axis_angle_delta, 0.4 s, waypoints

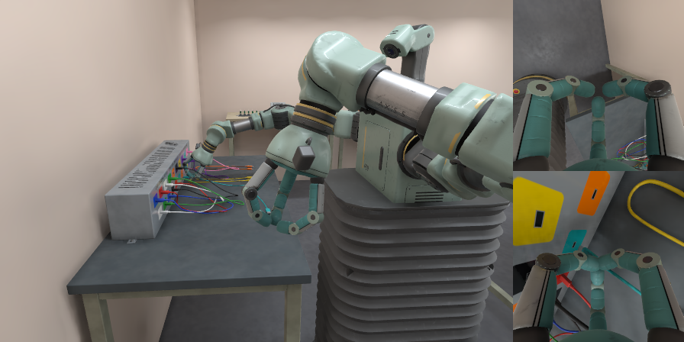R 697 -502 49, 56 -3 -83, -83 5 -56, 0, tips 0 -5 131, 7 3 132, -7 2 132. L 420 409 269, 36 13 -93, 87 32 38, 12, tips 0 14 132, 12 -7 132, -12 -7 133. Base. Camera 459 829 487, -4 -95 -30, -100 4 -2

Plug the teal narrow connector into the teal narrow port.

right position: 0.3 0.1 0.1; gripper: 1.6; thumb: 0.0 1.7 -1.4; index: -2.2 -1.1 -2.3; middle: 2.4 -1.2 -2.4
left position: 0.0 0.0 0.0; gripper: 1.3; thumb: 0.0 0.0 0.0; index: 0.0 0.0 0.0; middle: 0.0 0.0 0.1
base: 0.0 0.0 0.0
